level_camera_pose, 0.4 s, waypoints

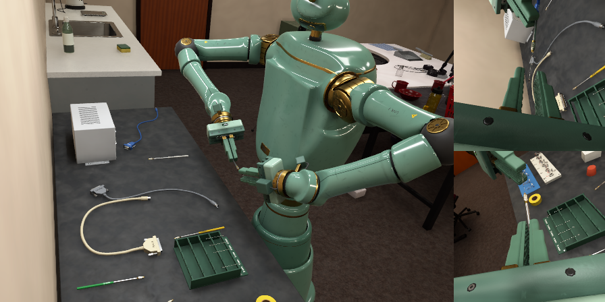R 82 556 966, 28 41 -87, -96 17 -22, 3. L 112 543 852, -67 34 66, 32 93 -15, 15. Camera 816, 6 49 87, 99 -11 0
R520639491528541413404517478003 L528636463433534566532593485015

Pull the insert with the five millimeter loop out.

R520639491528541413404518478000 L528636463434537566539591488000
